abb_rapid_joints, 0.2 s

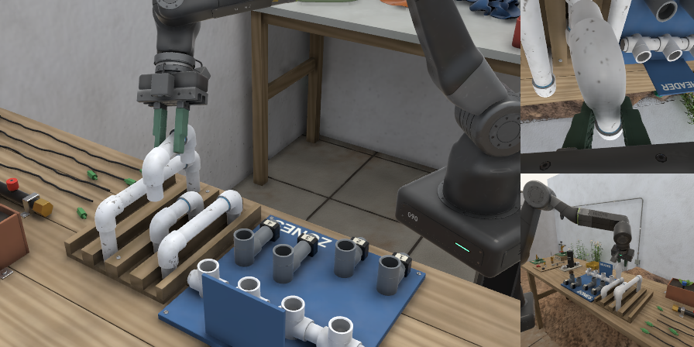R joints 28 41 58 38 75 -68, 646 -219 205, 40 46 -79, -56 80 18, 26. Torso joints 451. Camera 1078 638 729, -50 -69 -52, -81 59 -1
MoveAbsJ [28.1,41.2,57.8,38.4,74.9,-67.9], vmax, fine, tool0;
g_MoveTo 25.6;
Set_torso [450.5];

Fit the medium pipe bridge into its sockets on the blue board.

MoveAbsJ [24.5,38.8,63.0,39.0,74.2,-71.6], vmax, fine, tool0;
g_MoveTo 16.3;
